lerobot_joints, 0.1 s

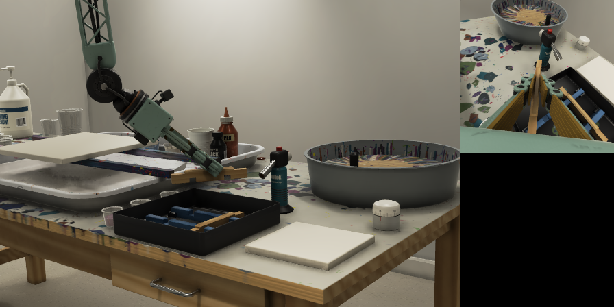R joints 14 54 120 28 -44 -4, 851 -315 908, 58 -48 -66, -63 -78 1, 15. Torso joints 224. Base. Camera -361 -1372 1236, 76 62 -18, 63 -78 -4
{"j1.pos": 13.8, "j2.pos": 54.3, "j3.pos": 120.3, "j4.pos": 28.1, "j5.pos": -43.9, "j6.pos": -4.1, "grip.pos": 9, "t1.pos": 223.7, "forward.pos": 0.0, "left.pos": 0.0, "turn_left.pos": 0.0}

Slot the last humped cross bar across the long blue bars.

{"j1.pos": 18.8, "j2.pos": 54.1, "j3.pos": 125.0, "j4.pos": 10.0, "j5.pos": -47.6, "j6.pos": -0.4, "grip.pos": 0, "t1.pos": 223.7, "forward.pos": -0.1, "left.pos": 0.1, "turn_left.pos": 0.0}
